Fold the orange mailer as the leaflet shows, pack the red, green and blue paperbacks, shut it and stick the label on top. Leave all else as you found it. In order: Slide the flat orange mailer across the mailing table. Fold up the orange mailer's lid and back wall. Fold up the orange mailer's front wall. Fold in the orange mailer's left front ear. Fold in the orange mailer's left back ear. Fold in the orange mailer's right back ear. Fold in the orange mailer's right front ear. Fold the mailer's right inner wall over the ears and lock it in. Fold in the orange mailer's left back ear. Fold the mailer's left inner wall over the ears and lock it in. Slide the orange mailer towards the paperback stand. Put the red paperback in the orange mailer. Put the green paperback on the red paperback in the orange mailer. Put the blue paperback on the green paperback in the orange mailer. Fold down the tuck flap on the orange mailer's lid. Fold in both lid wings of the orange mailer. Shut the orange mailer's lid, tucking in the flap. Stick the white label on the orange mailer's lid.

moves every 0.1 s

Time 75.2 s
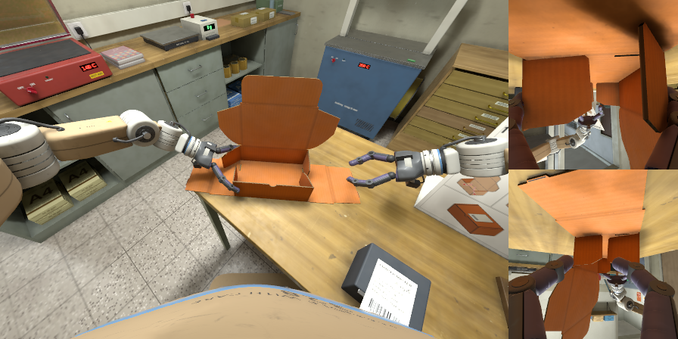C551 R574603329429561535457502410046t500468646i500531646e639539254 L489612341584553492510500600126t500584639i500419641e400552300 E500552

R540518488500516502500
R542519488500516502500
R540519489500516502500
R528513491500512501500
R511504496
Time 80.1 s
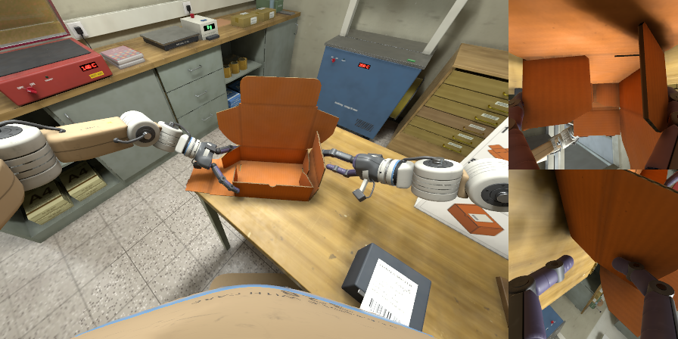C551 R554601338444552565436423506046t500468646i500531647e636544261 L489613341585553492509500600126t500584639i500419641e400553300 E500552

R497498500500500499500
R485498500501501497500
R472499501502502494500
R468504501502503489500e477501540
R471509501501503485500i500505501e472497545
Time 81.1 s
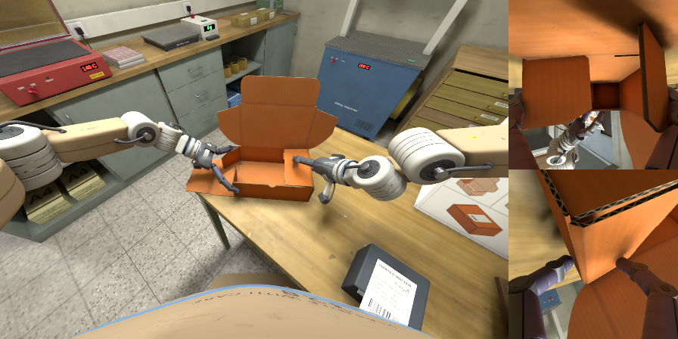C551 R540606339472567569411455507051t500468646i500535646e613537292 L489613341585553492509500600126t500584639i500419641e401553299 E500552

R498509500498501480500t500503499i500497500
R499511500498501479500t500506499i500490499
R500513500498501479500e435484521
R501517499498501479500e434485514
R502520499498501480500e438491508
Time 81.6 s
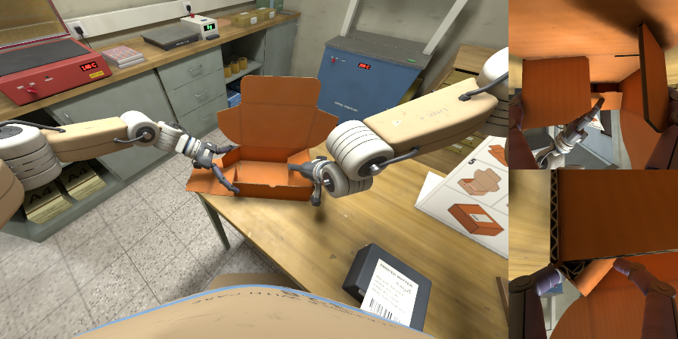C551 R539612339497574568401488508043t500472645i500531646e582527304 L489613341585553492509500600126t500584639i500418640e401553299 E500552

R504514500499501487500e461499504
R505505500500501494500t500503499i500495499
R506502500501500497500t500507499i500491499
R506502500501500497500t500507499i500489498
R505501500t500507499i500488498
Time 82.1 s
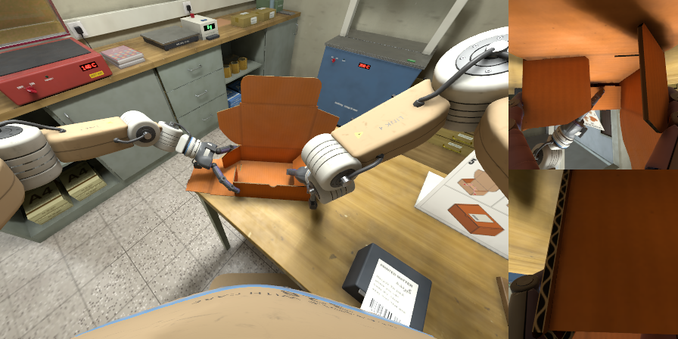C551 R541616340506573568400501508034t500477645i500528645e571526305 L489613341585553492509500600126t500584639i500419641e401553299 E500552

R505501500501501498500t500507498i500486497
R505501501501501498500t500507499i500485497
R505500501t500508498i500484496
R505500500501500498500t500508498i500484496
R505500500t500509498i500483495
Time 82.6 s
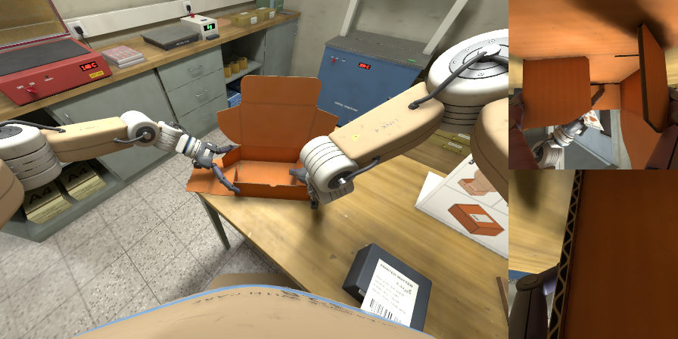C551 R542616341508572569400504508020t500484643i500521645e570527305 L489613341585553492509500600126t500584639i500419641e401553299 E500552

R504499500502501499500t500509498i500483495
R504499501502501499500t500509498i500483494 Lt500467510i500549509
R502499500t500510497i500482493
Rt500509497
Rt500510496i500482492
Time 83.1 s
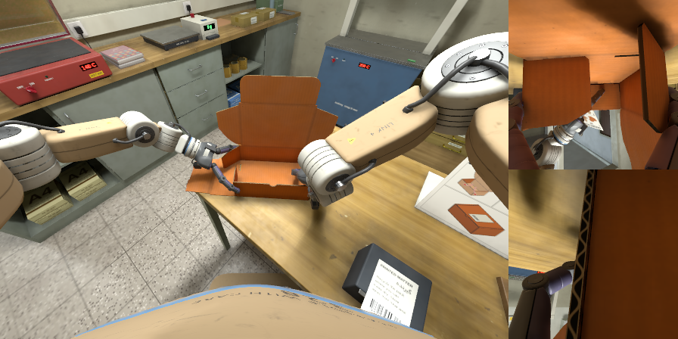C551 R544617341510571570401505509007t500490643i500513644e569528305 L489613341585553493509500600126t500584639i500419641e400553299 E500552

Rt500509497i500484494
hold
Ri500483493
Rt500512495i500478490
Rt500515493i500475487
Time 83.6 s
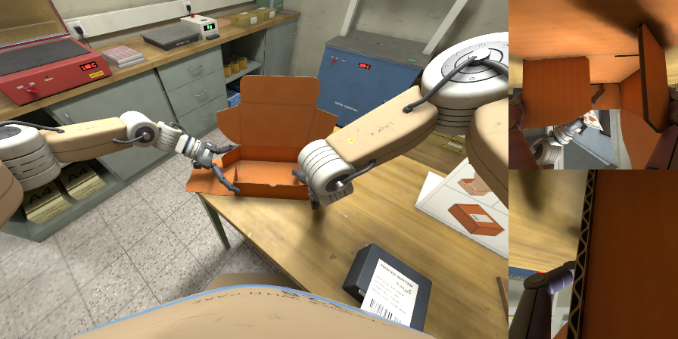C551 R544617341510571570401505509005t500490643i500512644e569528305 L489613341585553493508500600126t500584639i500419641e400553299 E500552

Rt500517492i500474486
Rt500517492i500473486
Rt500518491i500472484
Rt500518491i500471484
Rt500519490i500470482
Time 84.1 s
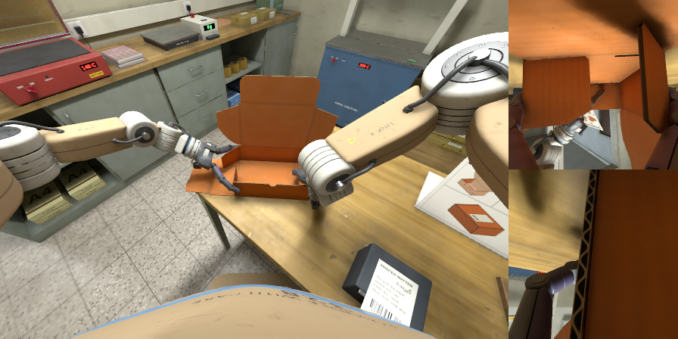C551 R544617341510571570401505509004t500491643i500512644e569528305 L489613341585553493508500600126t500584639i500419641e400553299 E500552

Rt500520490i500469482
Rt500520489i500468481
Rt500521489i500467480
Rt500521488i500466479
Rt500522487i500466477
Rt500523487i500465477
Rt500523486i500464476
Rt500524486i500463475
Rt500524485i500462474
Rt500525485i500462473
R500501499t500520488i500468479 Lt500483507i500524508
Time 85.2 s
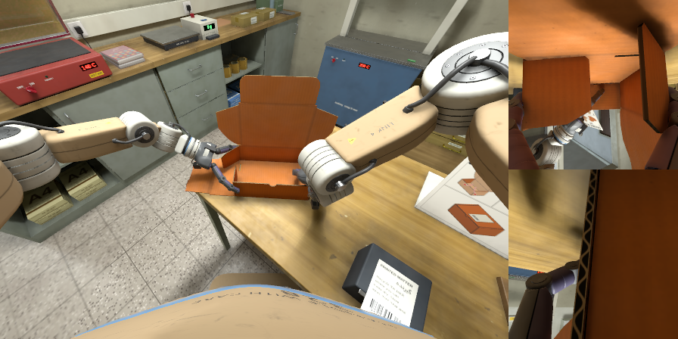C551 R544617341510571570401505509002t500492643i500511644e569528305 L489613341585553493508500600126t500584639i500419641e400553299 E500552

R500505499500500499500t500515493i500475486 L502496498t500501500i500500501
R500507498t500509497i500483492 Lt500502499i500498499
R500508498t500505498i500489495 L501497498t500503497i500496497
R500509499t500504499i500492497 Lt500508493i500490494
R501509498t500504499i500496499 Li500488493
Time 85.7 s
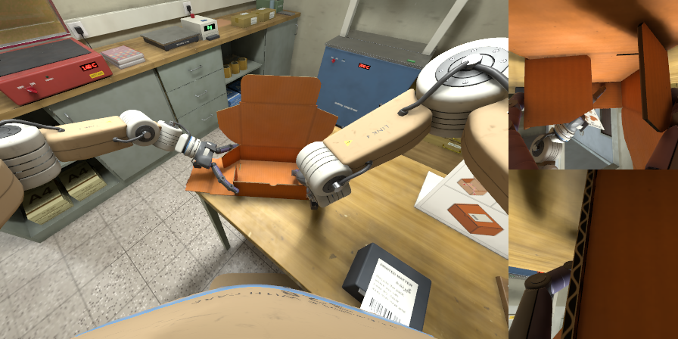C551 R543618342511570570401506509004t500489644i500510643e569529306 L489612341585552492510500600126t500590634i500414638e401553300 E500552

R502509498t500503499i500498500 Lt500506496i500493496
R502509499t500503499i500499500 Lt500500501
R502509499t500502499i500499500
R502509499i500500501 Lt500498503
R502510499 Lt500498502
